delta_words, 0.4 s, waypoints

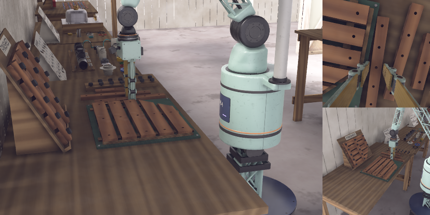R -144 578 1852, 0 100 0, -30 1 95, 46. Base. Camera 613, 0 33 94, 100 1 0

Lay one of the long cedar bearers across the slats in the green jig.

R right 0 tipaway 0 close 40 B500500500
